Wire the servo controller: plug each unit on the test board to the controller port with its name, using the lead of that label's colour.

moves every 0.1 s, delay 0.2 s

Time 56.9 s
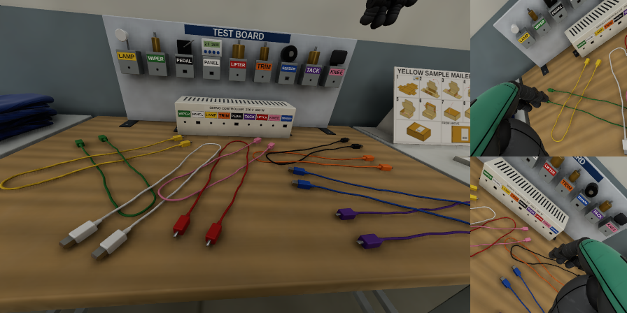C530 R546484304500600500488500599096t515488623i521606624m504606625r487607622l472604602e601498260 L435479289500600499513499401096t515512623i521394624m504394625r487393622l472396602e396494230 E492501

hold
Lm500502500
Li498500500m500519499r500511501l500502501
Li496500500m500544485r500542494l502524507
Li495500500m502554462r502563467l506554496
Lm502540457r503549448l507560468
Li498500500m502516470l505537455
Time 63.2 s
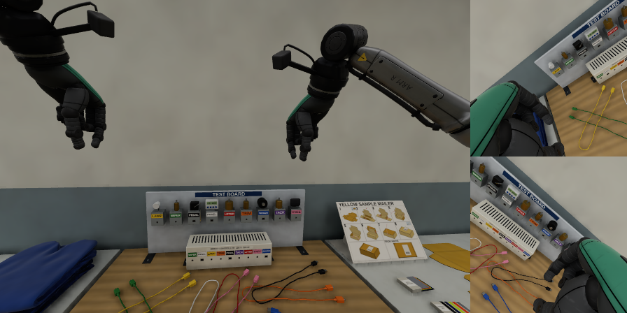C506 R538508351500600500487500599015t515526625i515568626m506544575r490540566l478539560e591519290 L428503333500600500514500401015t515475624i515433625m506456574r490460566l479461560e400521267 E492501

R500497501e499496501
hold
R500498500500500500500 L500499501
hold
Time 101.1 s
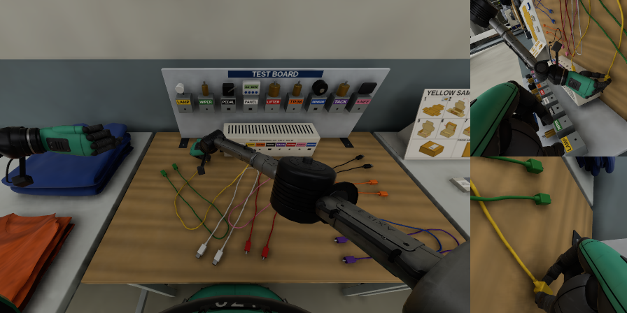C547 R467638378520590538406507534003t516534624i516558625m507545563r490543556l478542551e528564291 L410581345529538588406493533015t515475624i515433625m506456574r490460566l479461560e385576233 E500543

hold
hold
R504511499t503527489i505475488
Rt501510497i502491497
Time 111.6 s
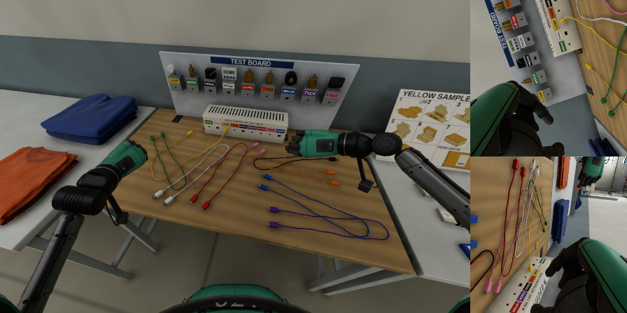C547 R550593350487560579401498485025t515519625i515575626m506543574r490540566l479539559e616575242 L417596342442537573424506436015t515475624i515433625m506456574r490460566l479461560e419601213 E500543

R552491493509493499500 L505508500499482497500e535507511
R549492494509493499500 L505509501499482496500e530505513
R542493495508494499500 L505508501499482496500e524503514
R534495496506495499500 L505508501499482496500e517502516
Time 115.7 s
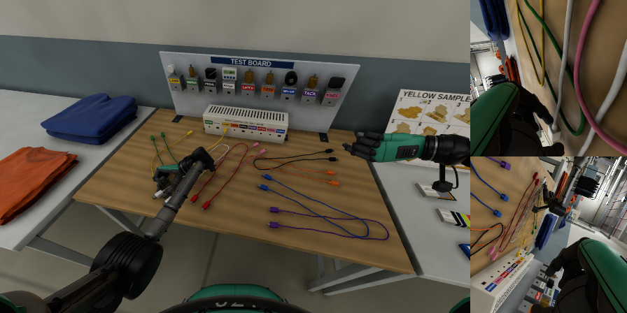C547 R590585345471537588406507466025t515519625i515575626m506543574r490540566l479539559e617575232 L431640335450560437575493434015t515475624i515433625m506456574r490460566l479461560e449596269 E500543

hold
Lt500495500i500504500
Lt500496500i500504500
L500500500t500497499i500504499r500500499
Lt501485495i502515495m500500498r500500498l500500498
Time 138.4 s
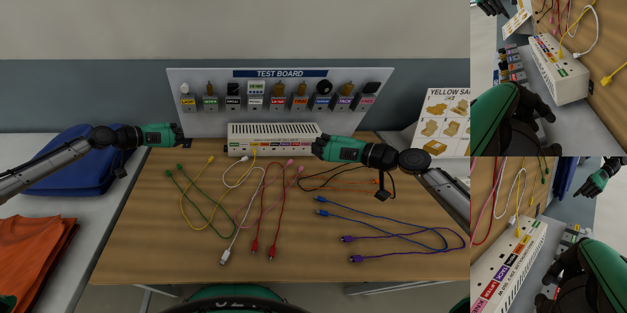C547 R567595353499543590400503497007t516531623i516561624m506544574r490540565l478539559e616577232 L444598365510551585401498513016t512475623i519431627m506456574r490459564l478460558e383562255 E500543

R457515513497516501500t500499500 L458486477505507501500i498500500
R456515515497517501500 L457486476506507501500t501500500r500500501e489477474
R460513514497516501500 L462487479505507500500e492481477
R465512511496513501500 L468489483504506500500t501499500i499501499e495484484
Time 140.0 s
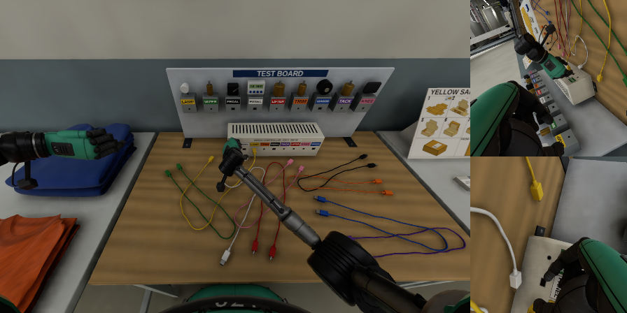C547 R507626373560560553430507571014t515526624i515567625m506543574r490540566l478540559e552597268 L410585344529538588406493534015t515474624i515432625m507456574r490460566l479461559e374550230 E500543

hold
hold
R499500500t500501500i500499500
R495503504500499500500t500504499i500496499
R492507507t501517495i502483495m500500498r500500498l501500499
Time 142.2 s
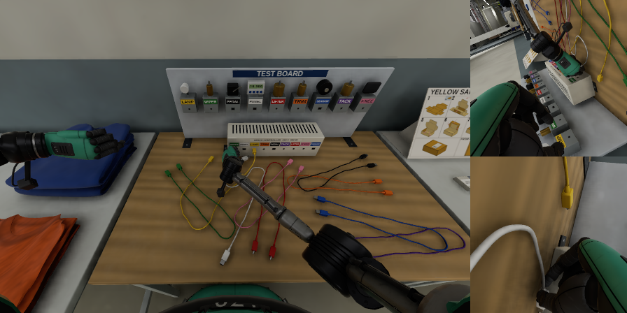C547 R505639376559560554428507569000t515538625i516558625m506543574r490540566l479539560e550595271 L410585344529538588406493534015t515474624i515432625m507456574r490460566l479461559e374550230 E500543

R496500489500497500500t501511496i502489496m500500498r500500498l500500498
R495500486500495500500t501510497i502490497m500500497r500500497
R495500486500495500500t501511497i502490497m500500497r500500497l500500497
R495500486500495500500t501512496i502489496m500500497r500500497
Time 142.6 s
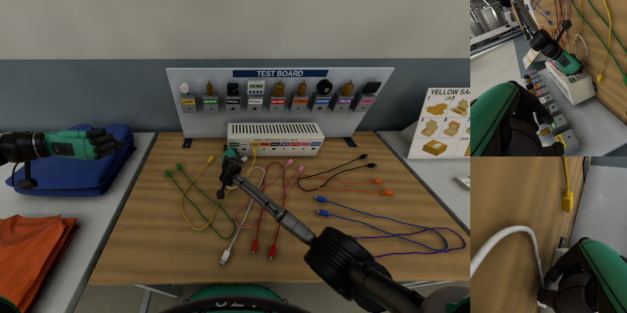C547 R504639374558560555427507568000t515540625i516556626m506544574r490540566l479539559e551596270 L410585344529538588406493534015t515474624i515432625m507456574r490460566l479461559e374550230 E500543

R494500486500495500500t501513495i502487495m500500497r500500497l501501498
R495500486500495500500t501514495i502486495m500500497r500500497l501501498
R496499487500496500500t501515494i502485494m500500497r500500497l501501498
R498499492t502516494i503484494m500500497l500500498
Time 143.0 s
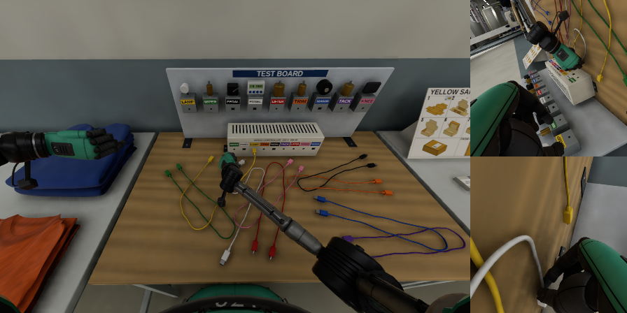C547 R502639368553560560422507562000t515540625i516556626m506544570r490540562l479540556e555599266 L410585344529538588406493534015t515474624i515432625m507456574r490460566l479461559e374550230 E500543

Rt501514495i502486495m500500497r500501497l500500498
Rt501510497i502491497m500500497l500500498
Rt501509497i501492497m500501498l500501499
Rr500502500
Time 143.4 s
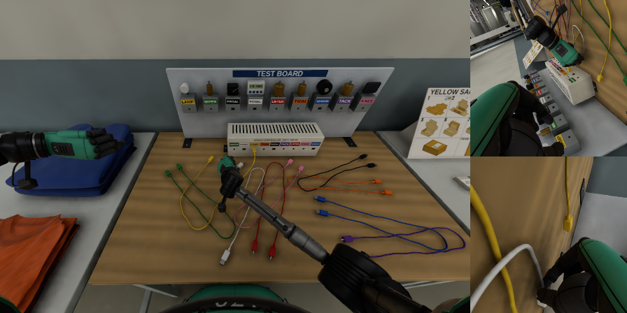C547 R501639364551560562420507559000t515540625i516556626m506544566r490540559l479540553e557600263 L410585344529538588406493534015t515474624i515432625m507456574r490460566l479461559e374550230 E500543

hold
Rt501507498i501494498m500500502r500501501l500500501
Rt500498499i500501499m500498504r500499502l501498502
Rt500489500i499509500m500497506r500497504l500499503
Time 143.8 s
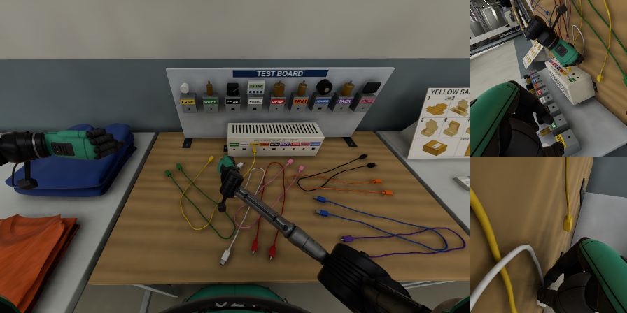C547 R501639364551560562420507559000t515540625i516556626m507545564r490542558l478541552e557600263 L410585344529538588406493534015t515474624i515432625m507456574r490460566l479461559e374550230 E500543

Rt500486500i499511500m500500505r500499503l500499505
Rt500488500i499510500m500501504r500500502
R500500500t500494500m500501504r500500502l501499504
Ri500501500m500500502l500500502
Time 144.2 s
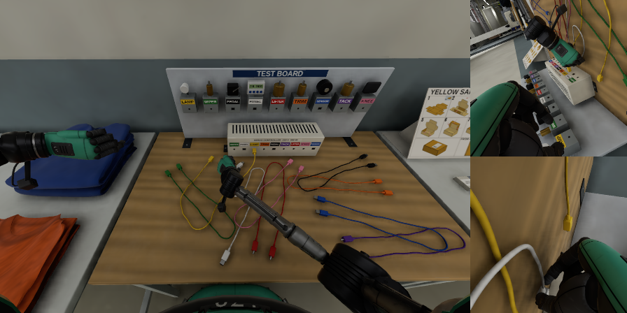C547 R501639364551560562420507559007t515531625i515563626m507543570r490540561l478540556e557600263 L410585344529538588406493534015t515474624i515432625m507456574r490460566l479461559e374550230 E500543

Rm500500502r500500502l500500501
Rr500500502
Rl501500500
R500497500r500500502
R500492500
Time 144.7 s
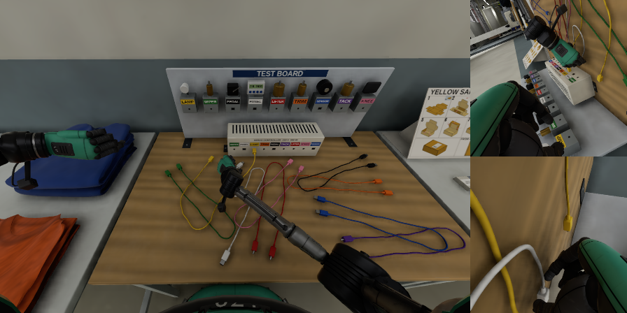C547 R501639365551560562420507559015t515525625i515568625m507543574r490541564l478539559e557600263 L410585344529538588406493534015t515474624i515432625m507456574r490460566l479461559e374550230 E500543

R501487501
R501485501
R501483501
R502482502499501500500
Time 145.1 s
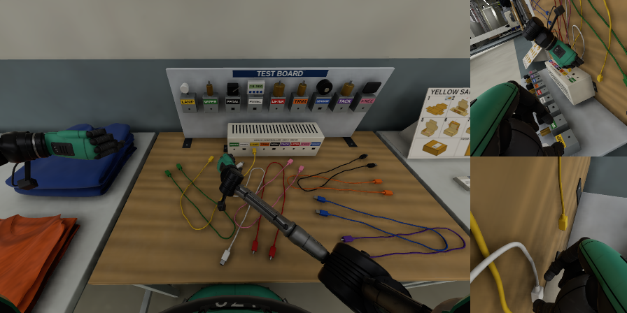C547 R500637365551560562420507559015t515525625i515568625m507543574r491540566l479539559e557600264 L410585344529538588406493534015t515474624i515432625m507456574r490460566l479461559e374550230 E500543

R502485502499502500500
R501493501500501500500
R500498501
hold
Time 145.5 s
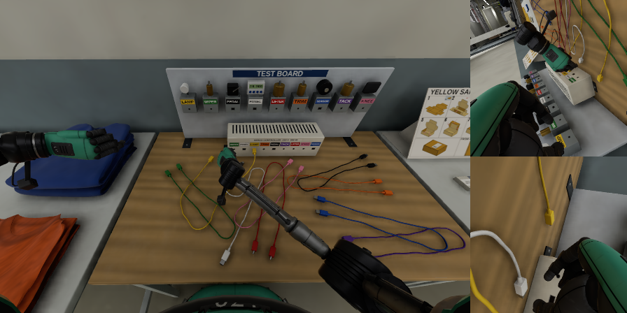C547 R501629365552560561421508560015t515525625i515568625m507543574r491540566l479539559e557599265 L410585344529538588406493534015t515474624i515432625m507456574r490460566l479461559e374550230 E500543

hold
R500505501500505500500
R500511503501509500500
R501514504501509500500
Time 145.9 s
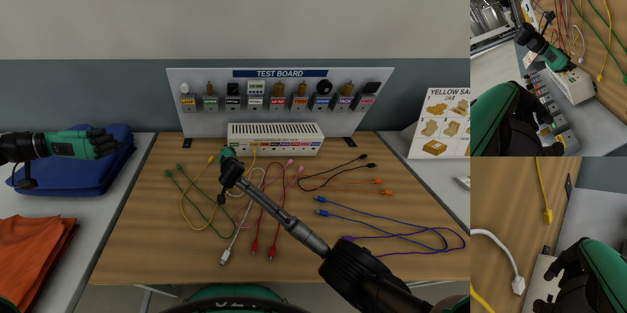C547 R501629366552560561421507561015t515525625i515568625m507543574r491540566l479539559e557599265 L410585344529538588406493534015t515474624i515432625m507456574r490460566l479461559e374550230 E500543

R502515503500507500500
R503517503500504500500
R504517503
R503511502
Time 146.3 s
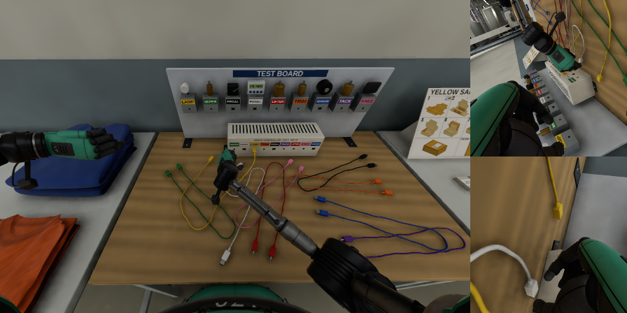C547 R502635367559560554429507570015t515525625i515568625m507543574r491540566l479539559e552598266 L410585344529538588406493534015t515474624i515432625m507456574r490460566l479461559e374550230 E500543

R501503501500500500500
hold
hold
Rt500506500i500495500
hold
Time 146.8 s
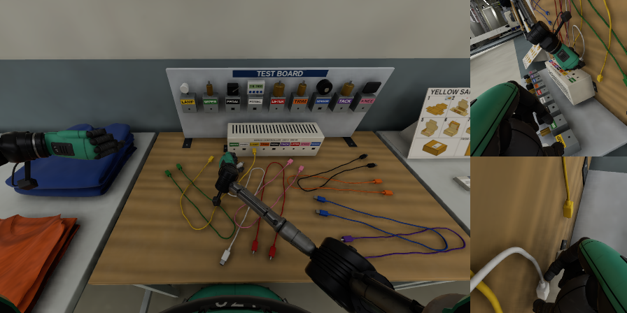C547 R503639368560560554430507571015t515525625i515568625m507543574r491540566l479539559e551598266 L410585344529538588406493534015t515474624i515432625m507456574r490460566l479461559e374550230 E500543

Rt500506500i500494500
Rt501504499i501495499
Rt501515495i502485495m500500498r500500498l500500498
Rt500503499i500497499m499500500r499500500l500499500
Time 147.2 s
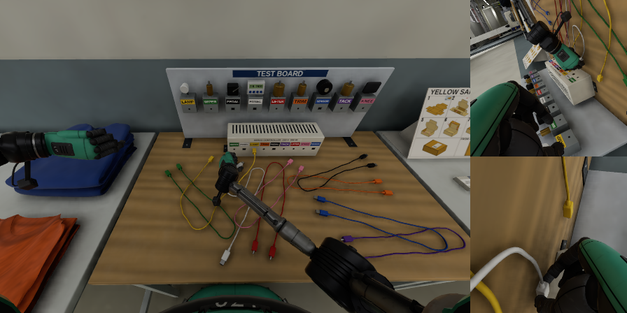C547 R503639368560560554430507571006t515532625i515562626m507544574r491540566l479539559e551598266 L410585344529538588406493534015t515474624i515432625m507456574r490460566l479461559e374550230 E500543

Rt500509498i501491498m500500499r500500499l500500499
Rt502517494i503482493m500500497r500500497l500500498
Rt503523491i504477490l501500497
R500499500t502519493i503481492m500500497r500500497l501501497
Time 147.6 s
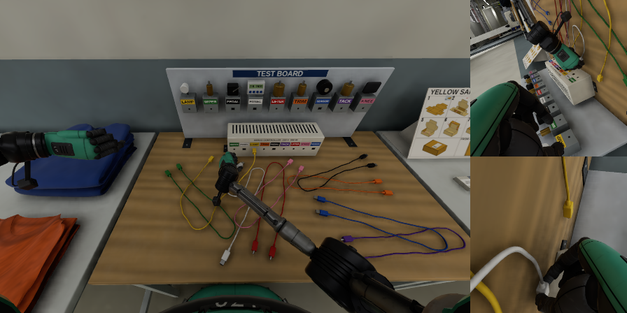C547 R503639368560560554430507571003t515534624i516560625m506544573r490540565l479539558e551598266 L410585344529538588406493534015t515474624i515432625m507456574r490460566l479461559e374550230 E500543

R500495499t502515495i501484494m500500497r500500497
R500490499t504514496i499485495m500500497l500500498
R500483500t504513496i502487496m500500497r500500497l500500498
R500480500t503510497i501489496m500500497l500500498
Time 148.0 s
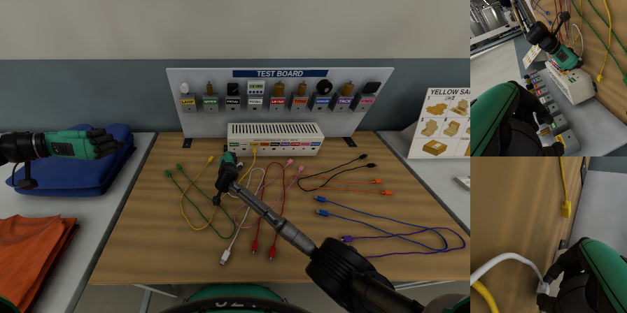C547 R503637368559560554429507571002t514534624i516559625m507544569r490540561l479540555e551598266 L410585344529538588406493534015t515474624i515432625m507456574r490460566l479461559e374550230 E500543

R501481500t502507498i500492497m500500497r500501497l500501498
R501483500t502505498i501495498m500500497
R500490500t501504499i500496499m500501499r499502499l500501499
Rt501506498i501495498r499501501l500501500
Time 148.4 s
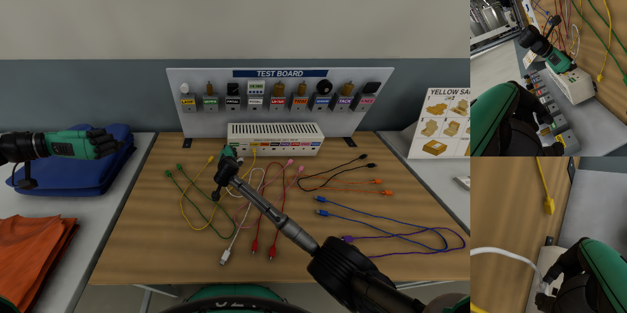C547 R503630368559560554430507571004t516533624i516560625m507544565r491541557l479540552e552598266 L410585344529538588406493534015t515474624i515432625m507456574r490460566l479461559e374550230 E500543

Rt501510497i502490497
Rt501514496i502486495r500501500
R500499499t502520493i503480492
R502497496500495500500t504531486i506470485
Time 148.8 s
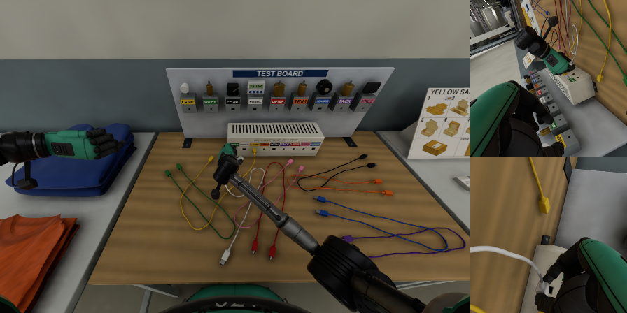C547 R503628368560560554430507571004t516533624i516560625m507545564r490542558l478541552e552598266 L410585344529538588406493534015t515474624i515432625m507456574r490460566l479461559e374550230 E500543

R504495492500490500500t504533484i507468483m500500499r500500499l500500499e523502497
R506493490500486501500i507468483e534500498
R507491488499484501500e537499497
R507491487499483501500m500500499r500501499e537498495
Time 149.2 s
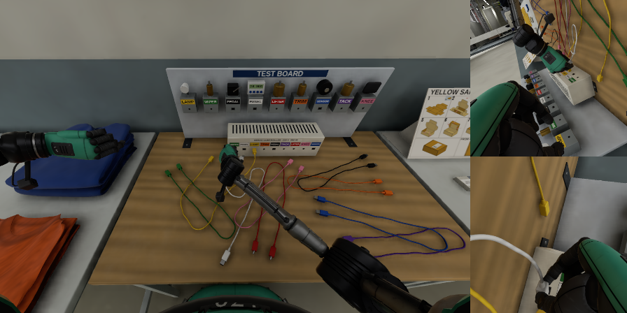C547 R504626366554560559423507563002t516535624i516559625m507545564r490543557l478542552e557599266 L410585344529538588406493534015t515474624i515432625m507456574r490460566l479461559e374550230 E500543

R506491487500483501500e537495495
R507491487500482501500e537492496
R507491487500482501500e537489497
R507491487500482501500
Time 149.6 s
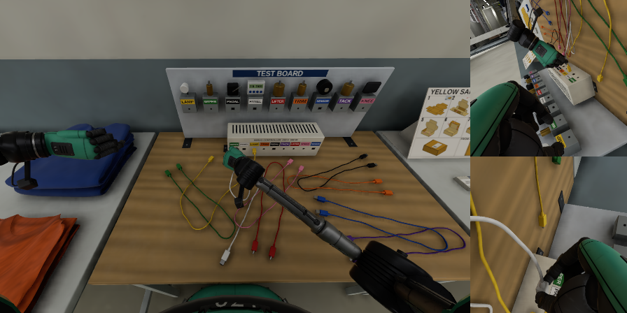C547 R506623360537561571409506542002t516535623i516559625m507545563r490543556l478541551e572597264 L410585344529538588406493534015t515474624i515432625m507456574r490460566l479461559e374550230 E500543

R507490488500482502500
R507491489499483502500
R507493492499483501500
R506497500500485501500
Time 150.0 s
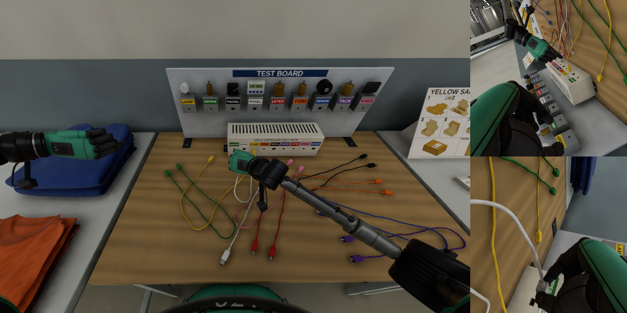C547 R508619356518561577402505519002t516535623i516559625m507545563r490543556l478541551e588591263 L410584344529538588406493534015t515474624i515432625m507456574r490460566l479461559e374550230 E500543

R506502510500488501500
R504509523500493501500
R502514533
R500516534
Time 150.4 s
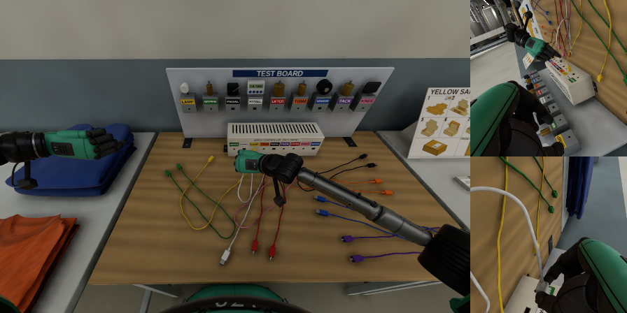C547 R510618357499561579400503496002t516535623i516559625m507545563r490543556l478541551e598582267 L410584344529538588406493534015t515474624i515432625m507456574r490460566l479461559e374550230 E500543

R500514530
R500513522t503532485i507467482
R500512516
R501507508
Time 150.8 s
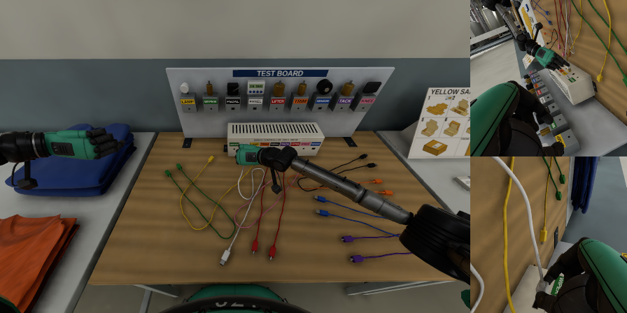C547 R510625370498561579400503496002t516535623i516559625m507545563r490543556l478541551e593579275 L410585344529538588406493534015t515474624i515432625m507456574r490460566l479461559e374550230 E500543

hold
hold
R500500500
hold
hold
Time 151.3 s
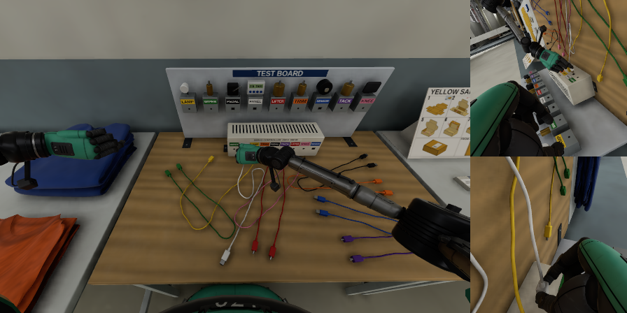C547 R510628373498561579400503496002t516535624i516559625m507545563r490543556l478541551e590579278 L410584344529538588406493534015t515474624i515432625m507456574r490460566l479461559e374550230 E500543

R501500502501501501500
R501500504501501502500
R501500505
R500500506
R500500506
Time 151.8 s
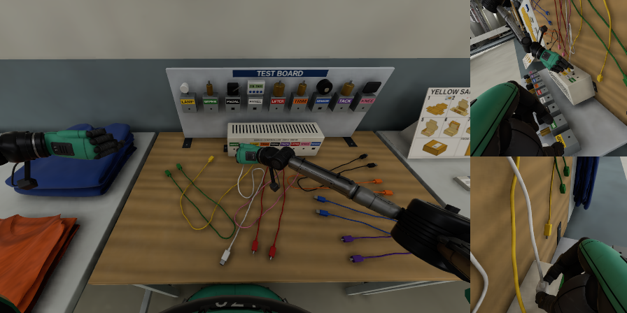C547 R510628374498560580400501497002t516535624i516559625m507545563r490543556l478541551e590579278 L410584344529538588406493534015t515474624i515432625m507456574r490460566l479461559e374550230 E500543

R500500505
R500498503
R501497503500500499500
R501500504
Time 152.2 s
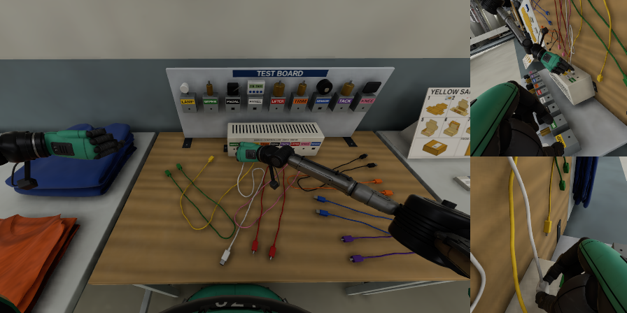C547 R510628377498560580400501497002t516535624i516559625m507545563r490543556l478541551e589578279 L410584344529538588406493534015t515474624i515432625m507456574r490460566l479461559e374550230 E500543

R501503504
R501500504
R501496504501499499500 L500500501
R501497504
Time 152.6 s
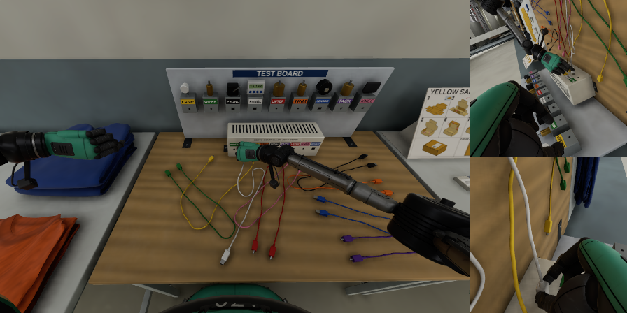C547 R510628377498561580400502496002t516535624i516559625m507545563r490543556l478541551e588578280 L410584345529538588406493534015t515474624i515432625m507456574r490460566l479461559e374550230 E500543

R501501503500500500500t502532485
hold
hold
hold
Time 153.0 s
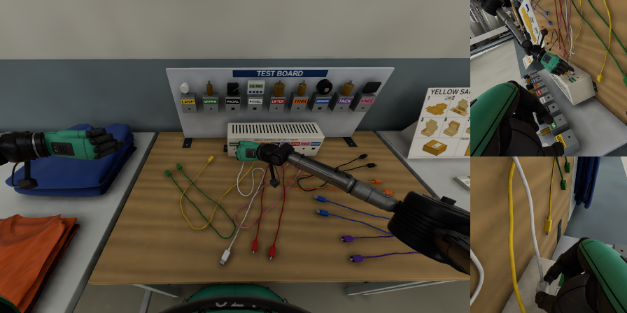C547 R510628378498560580400503496002t516535624i516559625m507545563r490543556l478541551e589577280 L410584345529538588406493534015t515474624i515432625m507456574r490460566l479461559e374550230 E500543

R501502505500499499500
R502503507500498497500
R503498509501498497500
R503496511501499497500
